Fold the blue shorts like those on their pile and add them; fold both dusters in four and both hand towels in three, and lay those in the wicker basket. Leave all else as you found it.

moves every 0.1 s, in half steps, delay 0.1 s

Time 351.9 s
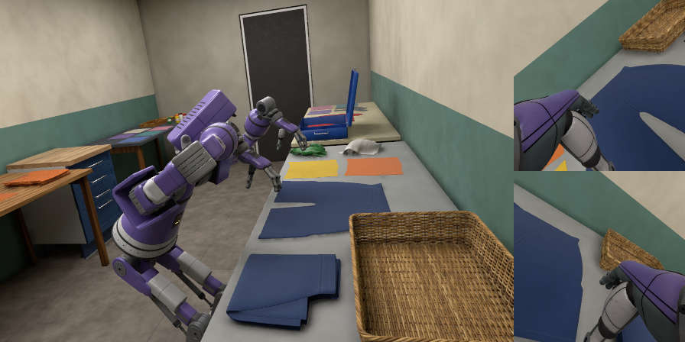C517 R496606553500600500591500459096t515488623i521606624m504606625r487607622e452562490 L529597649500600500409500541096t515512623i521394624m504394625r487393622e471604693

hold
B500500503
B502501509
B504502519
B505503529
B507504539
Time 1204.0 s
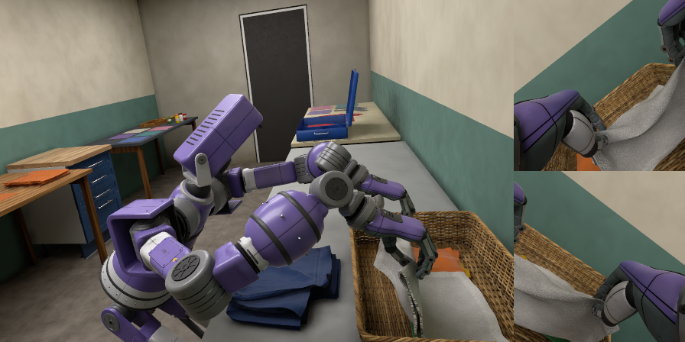C517 R566604404521598496595478479000t517544622i521560626m504557624r487555621e467592389 L576606452521598495406521528004t517460622i521440626m504441624r488446622e536589533

R493514501 L495514502
R497510501 L497508501
R498504499 L497504501
hold
hold
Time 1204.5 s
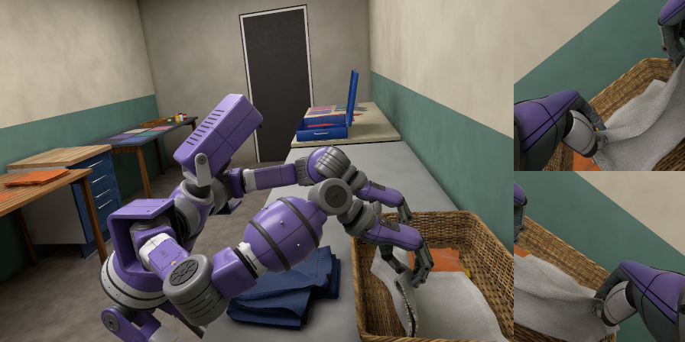C517 R564608404519598496596481479000t517544622i521560626m504557624r487555621e466594388 L574610452519598496406519528004t517460623i521440626m504442624r488446622e536591533

hold
hold
hold
hold
R503502499 L503500499
R507502499 L505502498
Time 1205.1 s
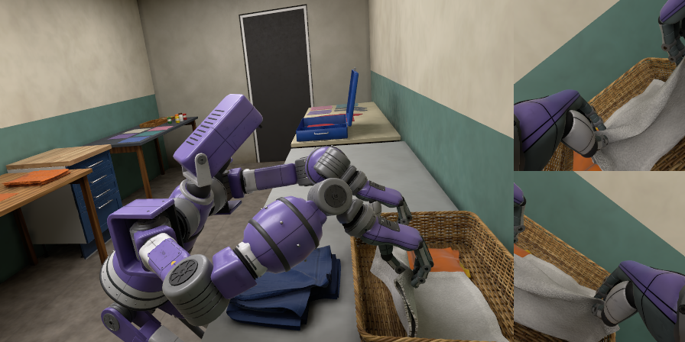C517 R564608404519598496596481479000t517544622i521560626m504557624r487555621e466594388 L574610452519598496406519528004t517460623i521440626m504442624r488446622e536591533

R512506499 L512506497
R517508497 L518508495
R524512496499500502500 L524510496
R528514495 L528514495499500502500
R531516494501500503500 L531516494
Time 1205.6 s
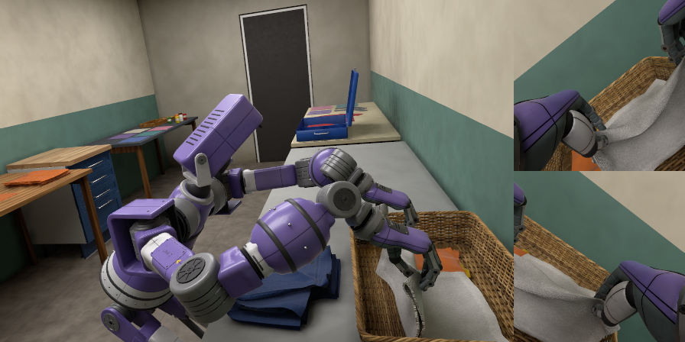C517 R569610403518598496596481479000t517544622i521560626m504557624r487555621e468594389 L578612451518598496406519528004t517460623i521441625m504442624r488446622e536591532

R529518494 L530516492
R529518494 L529516494502502501500
R529518494 L529518494e498500490
R529518494 L529518494500500500500
R529520494 L529518494
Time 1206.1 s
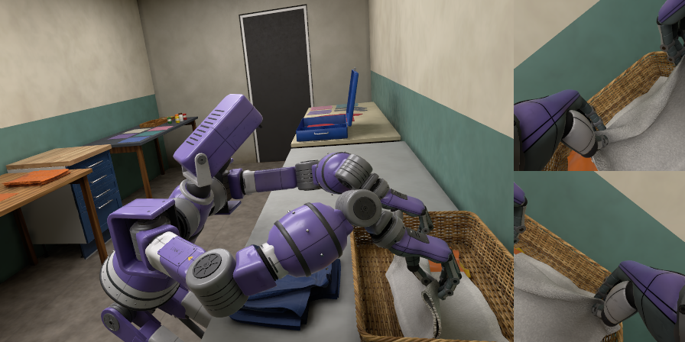C517 R577614402517598497596483479000t517544622i521560626m504557624r487555621e474595394 L586617450517598497406517529004t517460623i521441625m504442624r488446622e535593529

R528520495 L527520493
R528520495 L527520495
R527522495 L527520495
R527522493 L527522495
R527524493 L527524493
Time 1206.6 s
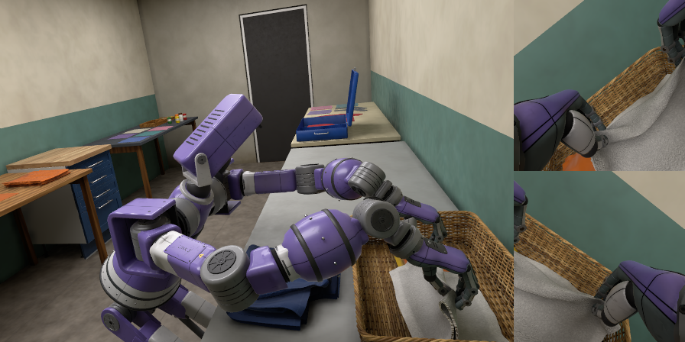C517 R585621400517598497596483479000t517544622i521560626m504557624r487555621e481597399 L595622448517598497406517528004t517460623i521441625m504442624r488446622e534595525

R527522495 L527524495
R525524494 L527522495
R524524496 L525522494
R526526496 L525524494
R524524496 L524526496
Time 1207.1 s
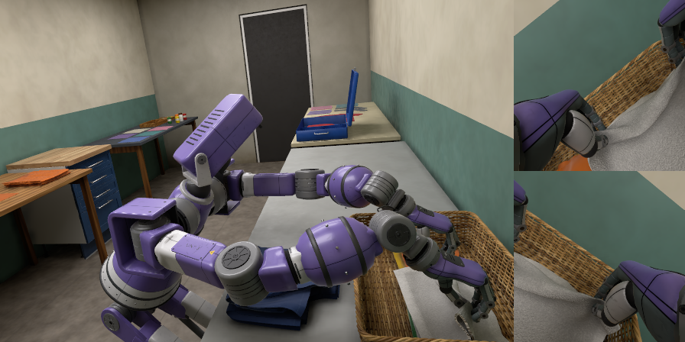C517 R591626399517598497596483479000t517544622i521560626m504557624r487555621e485598404 L601628447517598497406517528004t517460623i521441625m504442624r488446622e533597521

R524524496 L524526496
R522526495 L522526495
R522528495 L520526494
R520528496499500497500 L520526496499500497500
R516524499 L517524497
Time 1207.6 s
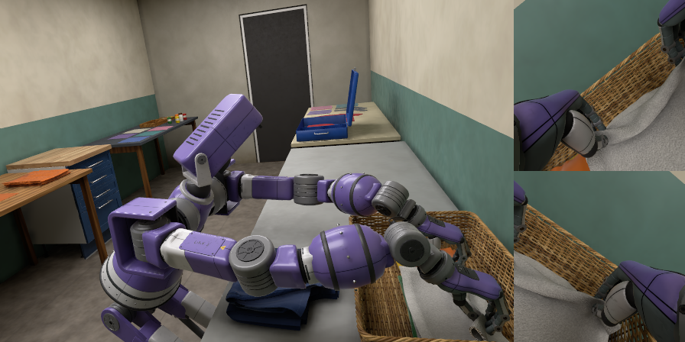C517 R597633398517598497596482479000t517544622i521560626m504557624r487555621e491599412 L607635445517598497406517528004t517460623i521441625m504442624r488446622e531600516

R512520497 L512520497499500497500
R510512498e511490518 L508512497
R505508498e505486509 L506508501
Re501490503
hold
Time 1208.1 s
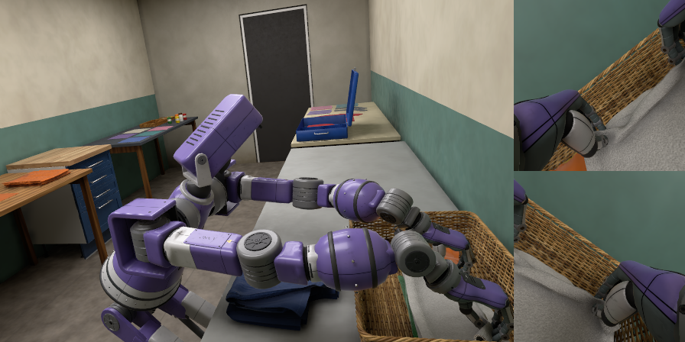C517 R600637397518598496596481479000t517544622i521560626m504557624r487555621e494599417 L609639445519598496406519528004t517460623i521441625m504442624r488446622e530602513

hold
hold
L500500500
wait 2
R502500501501500498500t500511496i500488496m500497499 L503500499t501485494m500505498
R504500500t500510496i500489496 L503500499499500497500t501486495i499512496
R505500498499502497500t500506498i499491497m500498500r500501500 L503498499t500490497i499510497m500504499r500499500
R504498500499502497500t498496501i499497499m500501501r500504500 L504500500t499500500i500503499m501500500r500495500
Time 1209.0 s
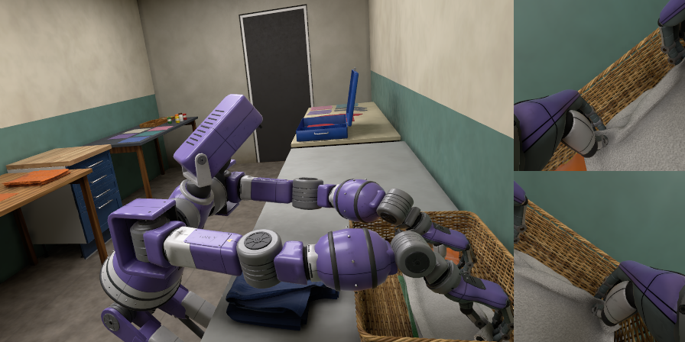C517 R600637397519598496596481479000t517544622i522560626m504558624r487555621e494598417 L610639445519598496406520528004t517460623i521441626m504442624r488446622e530602513

R503498499t498489503i500501500m500504501r500507500 L507500499501500498500t499507502i500499500m501497501r500492500
R503500497499500497500t498489502 L505500498500500496500t499507501
R504500500500500496500t499487501i500504500m500505500r500506500 Lt499510501i500496499m500495500r500494500
R505500498t500495500i500501500m500501500r500502500 L504500502t499505500i500498499m500498500r500498500
R505500498499502497500t500495500i500504500m500504500r500505500 L503500497499500497500t500505500i500495500m500495500r500496500
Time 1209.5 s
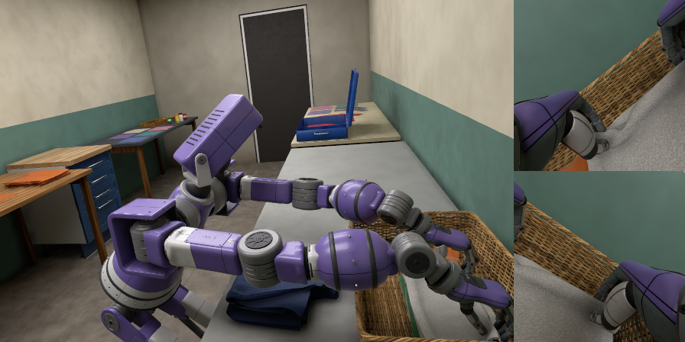C517 R601637397522598496595478478014t515532624i521561626m504562625r487562621e494599417 L611639445522598496407522528014t515468624i521439625m504439625r488438622e530602512

Rt500499500r500502500 L505500498t500502500i500497500m500498500
R503500499499502497500t500496500i500506500m500506500r500505500 L504500500t500504500i500495500m500495500r500495500
R505500498i500504500m500504500 L504498500499500497500
R505500498499500497500 L505498498500500496500
R509500500500500496500 L509500500500500496500r500499500
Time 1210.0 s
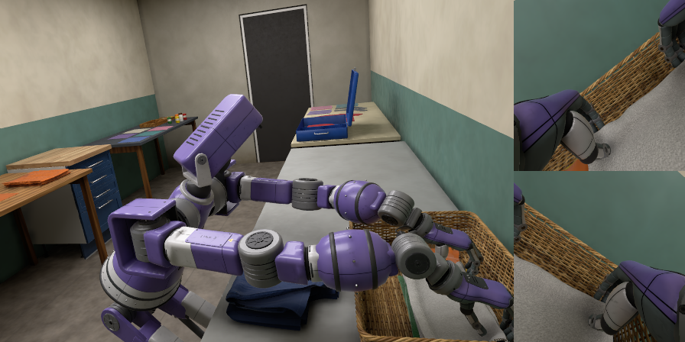C517 R602637396524597495594476477026t515527624i521568626m504568625r487568621e495599418 L612638444523597495407524528026t515474624i521433625m504433625r488432622e530602512

R513502500499502493500e506496516 L513500495499500493500
R518498499499504488500e509492515 L520498496498500490500
R516490494500504487500e504494506 L517494497497500488500
R514488493499504488500t500499500r500501500e499498502 L512490497497500488500r500499500
R508482497500504491500e498494490 L506482501
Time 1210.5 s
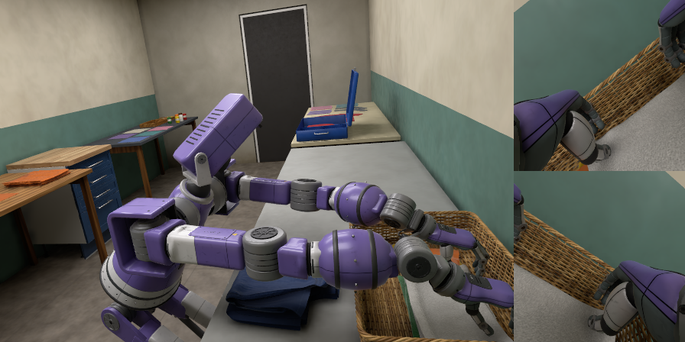C517 R606636396531595494592469475028t515526624i521568626m504569625r487569621e496598421 L616638444531595494409531528028t515475624i521432625m504432625r488431622e528602509

R504474502i500501500m500501500e492488488 L500470500500500496500t500501500i500499500m500499500
R498464499499500497500e491480485 L497460501
R496464500t500499500i500501500m500501500r500501500 L497464501t500502500i500498500m500499500r500499500
R496464500 L497464501
R495468502499498502500t500498500i500501500m500501500r500501500 L494468499m500499500r500499500
